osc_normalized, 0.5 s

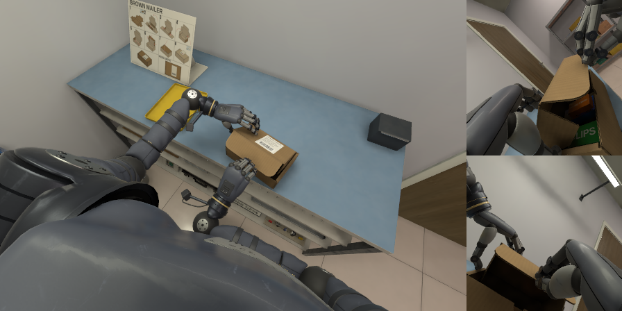R 372 116 934, 90 -14 -40, 40 -6 92, 0, tips 15 40 125, 21 49 125, 4 47 125, -12 47 122, -27 49 109. L 501 170 910, 18 -56 -81, -4 82 -57, 75, tips 15 -2 122, 21 -91 126, 4 -91 125, -12 -93 122, -27 -94 108. Base. Head 26 60. Camera 108 29 1452, 45 22 -87, 44 -90 0

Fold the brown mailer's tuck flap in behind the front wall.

[0.151, -0.032, -0.121, 0.020, 0.051, 0.000, 1.00, -0.004, -0.001, -0.001, 0.003, 0.017, 0.002, -0.002, 0.017, 0.000, 0.000, 0.026, 0.000, 0.000, 0.025, 0.000, 0.000, 0.000, 0.000, 0.000, 0.000, 0.000, -0.76, 0.000, 0.000, 0.000, 0.000, 0.000, 0.000, 0.000, 0.000, 0.000, 0.000, 0.000, 0.000, 0.000, 0.000, 0.000, 0.000, 0.000, 0.000, 0.000, 0.000]
